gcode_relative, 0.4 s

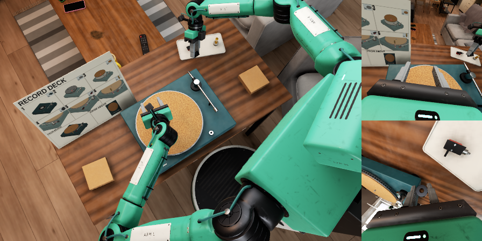R 621 -249 105, -37 39 -84, 3 -90 -43, 29. L 569 94 200, 76 -36 -55, -43 -90 0, 60. Base. Camera 216 309 1247, 19 -22 -96, -74 -67 0

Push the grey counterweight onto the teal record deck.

T1 G91 G1 X-6.7 Y52.1 Z22.5 A0.7 B16.3 C-3.3 S19.5
T2 G91 G1 X0.1 Y0.3 Z0.0
